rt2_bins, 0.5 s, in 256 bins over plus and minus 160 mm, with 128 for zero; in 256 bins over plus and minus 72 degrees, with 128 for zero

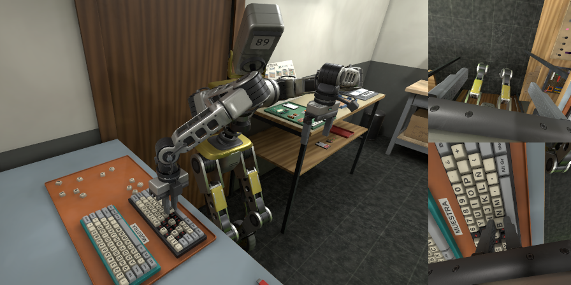R 260 -466 52, 0 0 -100, -15 99 0, 17. L 399 14 243, 0 0 -100, 0 -100 0, 110. Base. Camera 822 -720 619, -71 52 -47, 57 82 4

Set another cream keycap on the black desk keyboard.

0 130 130 123 128 128 126 230 128 128 128 128 128 128 0 128 128 128
